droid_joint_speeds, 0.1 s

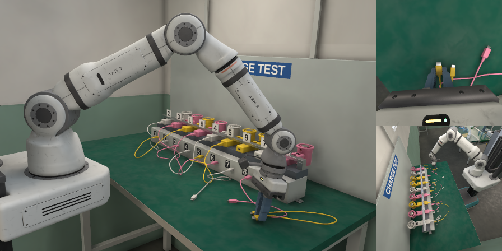R joints 47 54 87 -3 48 169, 440 -427 20, -14 9 -99, 56 83 0, 15. Torso joints 533. Base. Camera -308 -822 472, 72 66 -23, 68 -73 2

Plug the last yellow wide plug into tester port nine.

[-0.07, -0.17, 0.06, -0.14, 0.08, -0.58, 1.00, 0.000, 0.000, 0.000, 0.00]
